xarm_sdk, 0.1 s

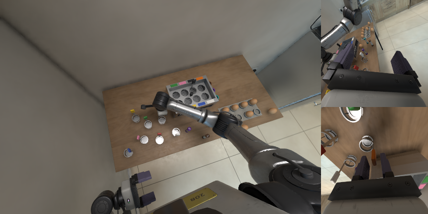R 442 -114 136, 0 -1 -100, 99 -14 0, 30. L 111 64 311, -8 -98 -18, -82 16 -54, 94. Base. Camera 211 -20 901, 32 -12 -94, -36 -93 0
right.set_servo_cartesian([442.2, -113.7, 136.3, 179.8, 0.3, 81.7])
right.set_gripper_position(272)
left.set_servo_cartesian([111.4, 64.3, 311.1, -108.1, -55.1, -169.5])
left.set_gripper_position(850)
base.move(0.0, 0.0, 0.0)

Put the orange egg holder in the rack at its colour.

right.set_servo_cartesian([441.5, -113.5, 118.9, 179.8, 0.2, 81.6])
left.set_servo_cartesian([111.6, 64.5, 311.2, -108.0, -55.1, -169.5])
base.move(0.1, 0.0, 0.0)
